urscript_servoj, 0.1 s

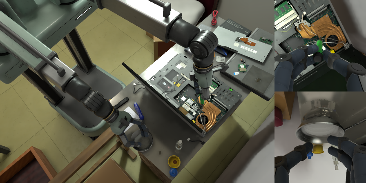R joints -3 70 70 9 -25 -102, 681 -124 45, 70 10 -71, -15 99 -1, 26, tips 0 -22 146, 12 21 146, -12 21 147. L joints -3 89 267 0 -78 139, 782 132 138, 19 -1 -98, 71 -69 14, 6, tips 0 11 145, 12 -11 146, -12 -14 146. Torso joints 636. Camera 864 -259 828, -36 32 -87, 78 62 -10
servoj([-0.0482, 1.2205, 0.070, 0.1538, -0.4395, -1.7860]) # right
rq_move(202) # right
set_thumb([0.000, -0.022, 0.146]) # right
set_index([0.012, 0.021, 0.146]) # right
set_middle([-0.012, 0.021, 0.147]) # right
servoj([-0.0525, 1.5598, 0.267, -0.0030, -1.3696, 2.4330]) # left
rq_move(242) # left
set_thumb([0.000, 0.011, 0.145]) # left
set_index([0.012, -0.011, 0.146]) # left
set_middle([-0.012, -0.014, 0.146]) # left
set_torso([0.636])

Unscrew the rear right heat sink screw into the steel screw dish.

servoj([-0.0492, 1.5587, 0.267, -0.0047, -1.3692, 1.7508]) # left
rq_move(255) # left
set_thumb([0.000, -0.003, 0.138]) # left
set_index([0.012, 0.000, 0.141]) # left
set_middle([-0.012, 0.000, 0.140]) # left
